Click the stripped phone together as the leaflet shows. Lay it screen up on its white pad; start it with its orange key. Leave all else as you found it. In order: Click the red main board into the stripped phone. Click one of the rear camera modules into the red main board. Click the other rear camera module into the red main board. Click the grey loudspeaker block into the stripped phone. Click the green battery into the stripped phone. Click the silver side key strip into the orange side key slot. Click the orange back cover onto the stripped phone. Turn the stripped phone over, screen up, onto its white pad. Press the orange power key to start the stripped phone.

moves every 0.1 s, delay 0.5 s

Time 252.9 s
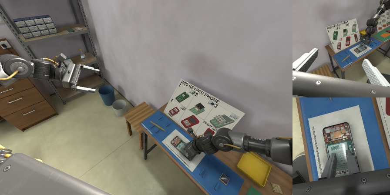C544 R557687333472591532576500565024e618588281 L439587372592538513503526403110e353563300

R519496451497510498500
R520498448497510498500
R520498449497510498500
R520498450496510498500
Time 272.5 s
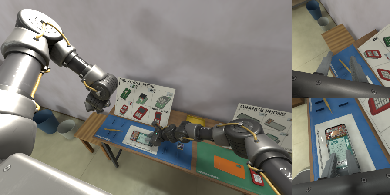C544 R499685348437573526539500592024e579593298 L429631366461580545586513550042e421529348

R500508500 L508516496498482496500
L509516496498482495500
L510516495499481495500
L511516495499481495500
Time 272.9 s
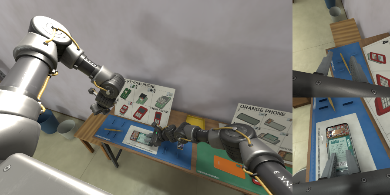C544 R498688348433570523533500594024e576597297 L432637364456584530570511571042e424533350

L511516495499482495500
L511516494499482495500
L512516494500481495500
L513517494501481495500
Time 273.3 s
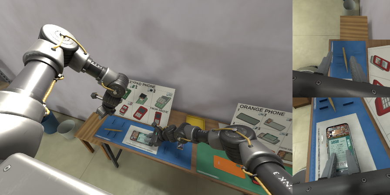C544 R497688349432570523533500595024e576598297 L435644362455588515548510587042e426539352

L513517494501481495500
L513516494501481495500
L514517494501481495500
L515517494501482495500
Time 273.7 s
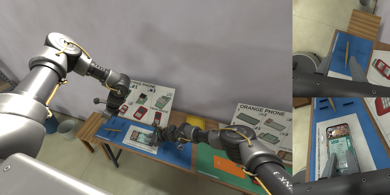C544 R497688349432570523533500595024e576598297 L440650359459591502523508597042e427545353

L515517493502482495500
L516517493502481496500
L515517493502481496500
L516517493503481496500
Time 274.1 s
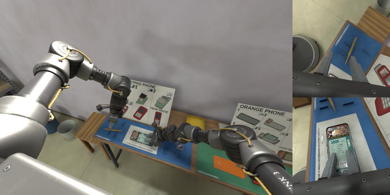C544 R498688349432570523533500595024e576598297 L446657355466594493495506600042e426551353

L517517493503481496500
L517517493503482496500e499514498
L518517492504482496500e500514498
L517517492504482497500e501515498
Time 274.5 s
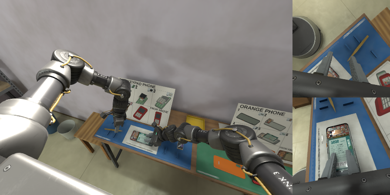C544 R498688349432570523533500595024e576598297 L452664352475596487468504595042e425558353

L517518492504481497500e500518497
L518517493504481497500e502517497
L518517492504481498500
L519517492504482498500
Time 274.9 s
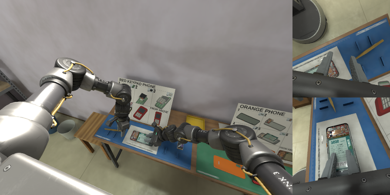C544 R498689349432570523533500595024e576598297 L459671348484598485443503582042e424565352

L517517493504483498500
L515515493504484498500
L513512494504487499500
L509509496502491499500
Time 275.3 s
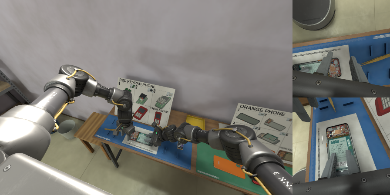C544 R498688349432570523533500595024e576598297 L467678344492599488423501564042e425572351

L505506499501494499500
L502503500
hold
hold
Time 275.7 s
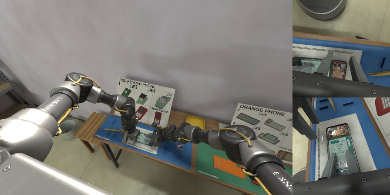C544 R498688349432570523532500595024e576598297 L475686340497600494408500539042e428581349

R502508498
hold
hold
L500501502
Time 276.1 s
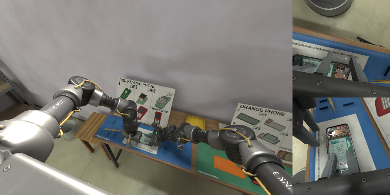C544 R497688349432570523533500595024e576598297 L477688339498600495405500532042e429582348

hold
hold
hold
L500504501500500500497
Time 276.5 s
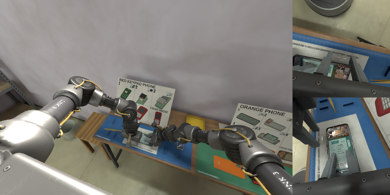C544 R497688349432570523533500595024e576598297 L477688339498600495405500533042e429582348

L499508501
L499510501
L500509501
L500507501
L500505501
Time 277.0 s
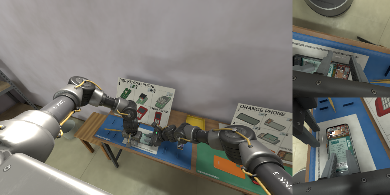C544 R497688349432570523533500595024e576598297 L477688340498600495406500533042e429582348

hold
hold
hold
L500501501
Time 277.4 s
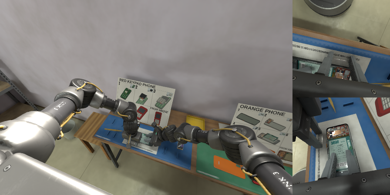C544 R497688349432570523533500595024e576598297 L477691340498600495406500533039e429585347

Le504497501
hold
hold
L500501501500500500495
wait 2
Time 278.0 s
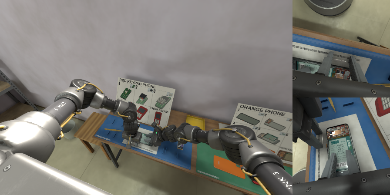C544 R497688349432570523533500595024e576598297 L477692340498600495406500533039e429585347

hold
hold
hold
L500501501499500500497
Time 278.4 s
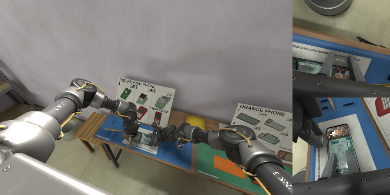C544 R497688349432570523533500595024e576598297 L477692340498600496406500533034e430585347

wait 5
L501501502503501499500
L501500503505502498500
L501498504508503497500
L502498505509504496500
L501499505507503497500
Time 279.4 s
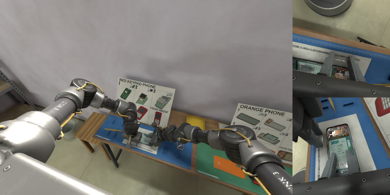C544 R497688349432570523533500595024e576598297 L477692340498600495406500533034e430585347

L501500505504501498500
L501501504
L501501503
hold
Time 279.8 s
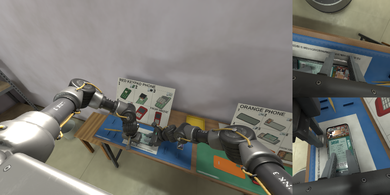C544 R497688349432570523533500595024e576598297 L477691341501600502406500535034e428585347

hold
L500500501500500500494
hold
L500501501
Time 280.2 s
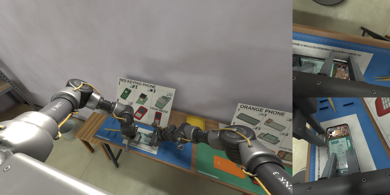C544 R497688349432570523533500595024e576598297 L478691342504599509407501538034e426585347

hold
hold
hold
hold
L501501502
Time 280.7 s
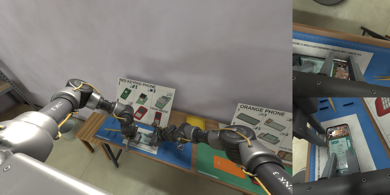C544 R497688349432570523533500595024e576598297 L478691342504599509407501538033e426585347

hold
L501501502
hold
L501501502
hold
L500502502
hold
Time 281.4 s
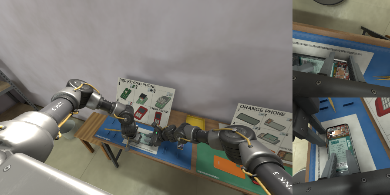C544 R497688349432570523533500595024e576598297 L478691343504599509407501538033e426585347

L500501503
L499501503
L498501503
hold
L499501503
hold
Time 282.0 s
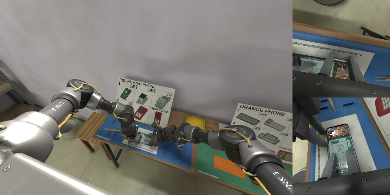C544 R497688349432570523533500595024e576598297 L478692343504600509407501538033e426585347

L499500503
hold
L499501503500500500500
L500501503499499500500e502496502
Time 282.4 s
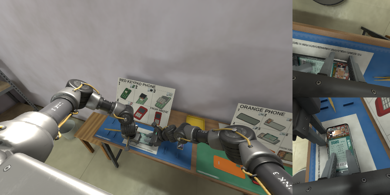C544 R497688349432570523533500595024e576598297 L477692343504600509407501538033e426585347

Le503497502
L500500502499499501500
L500500502499499501500
hold
L500501502499499500500
hold
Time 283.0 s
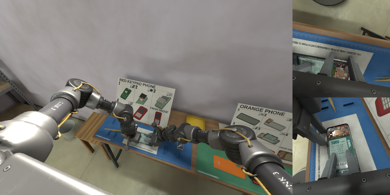C544 R497688349432570523532500595024e576598297 L477691343504600507407501537033e426584347

L500501502498499501500
hold
L500501502499499501500
L500501502499499500500
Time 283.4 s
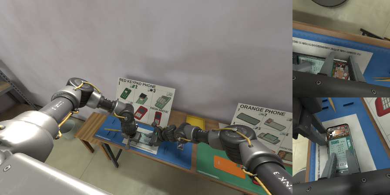C544 R497688349432570523533500595024e576598297 L477691343503600506407501536033e427584347

L500500501499499500500
L500500501497499501500
L501500501496499503500
L501500502496500503500
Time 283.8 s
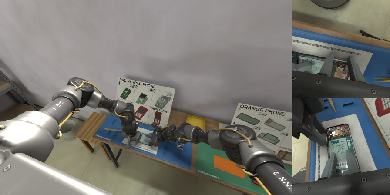C544 R497688349432570523533500595024e576598297 L477691343502600504406501534033e427584348

L501500502497500501510
L501500501498500500504
hold
L502501500499500500500
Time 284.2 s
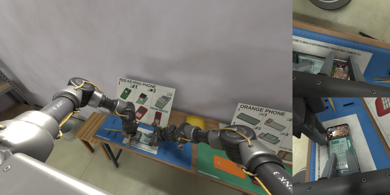C544 R497688349432570523533500595024e577598297 L477691343501600501406501533033e428583348

L500501500
L499501498499500500500
L498501496499500500500
hold
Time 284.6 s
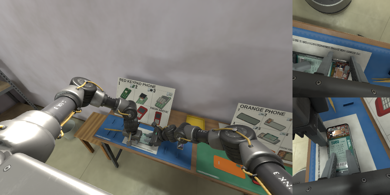C544 R497688349432570523533500595024e577598297 L477691343499600497406500533039e430583348

hold
hold
L500502500502500500500
L499502500504499499500
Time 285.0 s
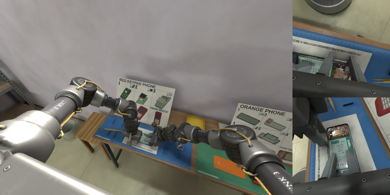C544 R497688349432570523533500595024e576598297 L477691343499600496406500533037e430583348

L499502500503499499500
hold
hold
L501500500500500500470
hold
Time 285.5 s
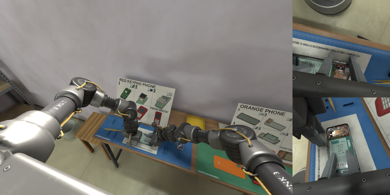C544 R497688349432570523533500595024e576598297 L477691342499600497406500533037e429584348

hold
hold
hold
hold
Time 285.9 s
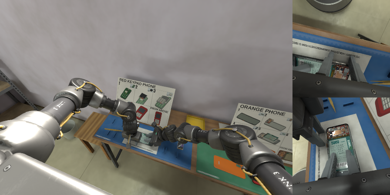C544 R497688349432570523533500595024e577598297 L477691342500600499405500532037e429584347

L500501502
hold
L500501502
L501501503
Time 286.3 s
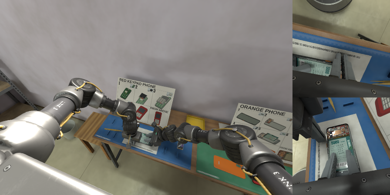C544 R497688349432570523533500595024e577598297 L477691342500600500405500532004e429584347

L501500503
L501500503
hold
L501501503
hold
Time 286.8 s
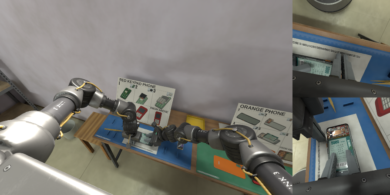C544 R497688349432570523533500595024e577598297 L477691342500600500405500532004e429584347

L501501503
L501501503
hold
hold
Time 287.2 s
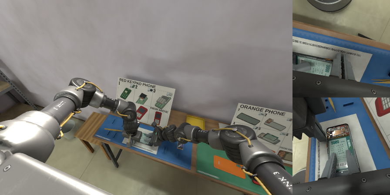C544 R497688349432570523533500595024e576598297 L477691343500600499405500532004e429584348

L500501500
L499501498
L499501497
L499500497
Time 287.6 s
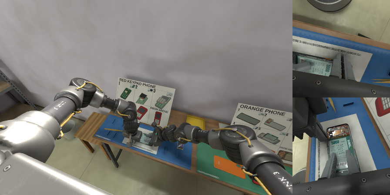C544 R497688349432570523533500595024e577598297 L477691343499600499405500533004e430584348

L499500498
L499501500500500500533
L500501501
hold
hold
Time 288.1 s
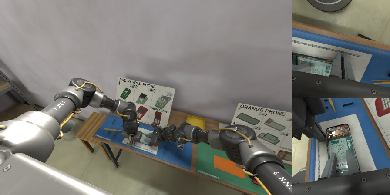C544 R497688349432570523533500595024e576598297 L477691342500600499405500532004e429584347

hold
hold
hold
hold
